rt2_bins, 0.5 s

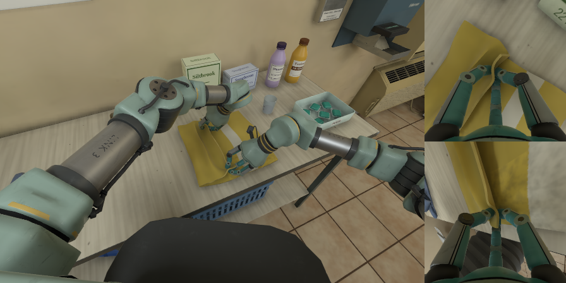R 458 -28 889, -6 59 -81, -38 -76 -53, 0, tips 0 -9 147, 6 5 147, -5 5 147. L 649 79 889, 23 46 -86, 97 0 26, 0, tips 0 5 147, 11 -6 149, -6 -2 147. Base. Head 5 50. Camera 104 5 1451, 64 6 -77, 9 -100 0

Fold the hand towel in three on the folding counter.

0 128 127 129 126 128 128 183 128 125 131 131 130 132 124 130 133 129 126 129 124 127 128 179 128 132 131 131 126 132 125 126 132 128 128 128 128 128
